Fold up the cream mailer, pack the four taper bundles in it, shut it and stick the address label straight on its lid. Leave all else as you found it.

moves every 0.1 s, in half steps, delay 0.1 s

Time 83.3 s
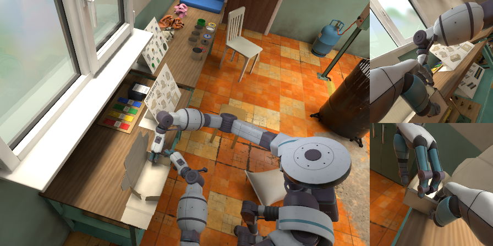C550 R497821445500600499464499407012t523562647i529592654m505596654e607792500 L518810431468587539554550433069t521487653i530398655m506398655e544777276

hold
Rt502515492m500496500
hold
Rt502514493i500484497
Rt501509496i500487498m500498500 L497506499
Rt500506497i500490498m500499500 L497514499
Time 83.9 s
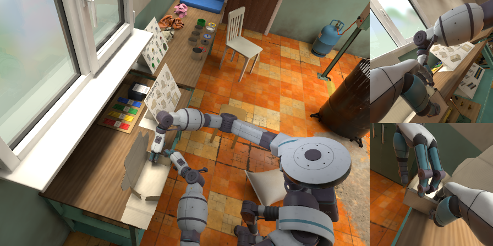C550 R497821445500600499464499407012t523562647i530593654m505596654e607792500 L518810431468587539554550433069t521487653i530398655m506398655e544777276

Rt500504499i500492499m500500501 L497516499
Rt500502499i500493499 L498514501
Rt500502499i500494499m500501500 L498510501
L498512501
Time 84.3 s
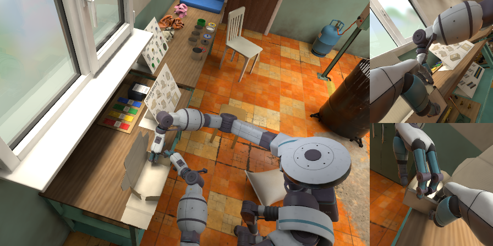C550 R497821445500600499464499407014t522560648i530592654m505597655e607792500 L518812430468586539554550433069t521487653i530398655m506397654e545779276

Rt501503500i500495500 L498514501
Rt501502500m501497499 L498516501
L496518502
Ri500495499 L496520502e499498503
